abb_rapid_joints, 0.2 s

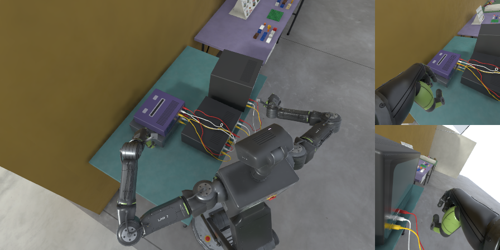R joints 68 77 -95 112 11 -73 127, 491 -476 166, 44 -14 -89, 45 -82 35, 11, tips 17 28 106, 18 66 108, 7 44 74, -10 40 65, -22 39 59. L joints 77 95 -49 118 107 -71 36, 380 335 419, -1 -42 -91, -100 1 0, 11, tips 18 -29 106, 17 -65 107, 6 -43 74, -10 -40 66, -21 -39 60. Torso joints 452. Base. Camera -138 370 1391, 47 -20 -86, -39 -92 0
T_ROB_R: MoveAbsJ [68.1,76.8,-95.0,112.1,10.7,-73.3,126.6], vmax, fine, tool0;
T_ROB_R: g_MoveTo 11.2;
T_ROB_R: Set_thumb [17.4,28.5,106.3];
T_ROB_R: Set_index [17.7,65.5,107.5];
T_ROB_R: Set_middle [6.6,43.8,74.0];
T_ROB_R: Set_ring [-9.7,40.2,65.5];
T_ROB_R: Set_little [-21.6,39.2,59.4];
T_ROB_L: MoveAbsJ [77.2,94.7,-48.8,118.4,107.0,-70.8,35.5], vmax, fine, tool0;
T_ROB_L: g_MoveTo 10.6;
T_ROB_L: Set_thumb [17.8,-28.7,106.4];
T_ROB_L: Set_index [17.5,-65.2,107.5];
T_ROB_L: Set_middle [6.3,-43.4,74.2];
T_ROB_L: Set_ring [-10.0,-39.9,65.9];
T_ROB_L: Set_little [-20.9,-38.8,59.9];
Set_torso [451.8];
Set_base [0.0,0.0,0.0];

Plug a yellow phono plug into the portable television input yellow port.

T_ROB_R: MoveAbsJ [70.2,80.9,-92.8,115.4,13.8,-73.3,122.3], vmax, fine, tool0;
T_ROB_R: g_MoveTo 11.3;
T_ROB_R: Set_thumb [16.9,28.2,106.1];
T_ROB_R: Set_index [17.6,65.5,107.5];
T_ROB_R: Set_middle [6.6,43.9,73.5];
T_ROB_R: Set_ring [-9.7,40.2,65.1];
T_ROB_R: Set_little [-21.3,39.1,58.8];
T_ROB_L: MoveAbsJ [77.2,94.6,-48.8,118.4,107.0,-70.8,35.6], vmax, fine, tool0;
T_ROB_L: g_MoveTo 10.7;
T_ROB_L: Set_thumb [17.7,-28.8,106.2];
T_ROB_L: Set_index [17.7,-65.4,107.2];
T_ROB_L: Set_middle [6.2,-43.6,74.5];
T_ROB_L: Set_ring [-10.2,-40.3,65.4];
T_ROB_L: Set_little [-21.0,-39.2,59.6];
